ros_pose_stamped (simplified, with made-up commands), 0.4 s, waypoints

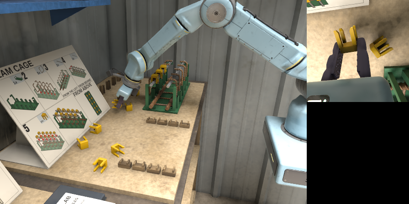R 746 -4 65, 43 2 -90, 9 -100 2, 25. Base. Camera 376 880 468, 24 -89 -39, -97 -26 0
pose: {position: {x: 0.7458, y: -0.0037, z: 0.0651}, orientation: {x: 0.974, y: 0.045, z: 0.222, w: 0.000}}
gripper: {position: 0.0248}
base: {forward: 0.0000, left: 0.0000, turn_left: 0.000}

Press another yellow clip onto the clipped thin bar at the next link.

pose: {position: {x: 0.7297, y: -0.0495, z: 0.1471}, orientation: {x: 0.909, y: 0.306, z: 0.268, w: 0.085}}
gripper: {position: 0.0000}
base: {forward: -0.0001, left: 0.0000, turn_left: 0.000}
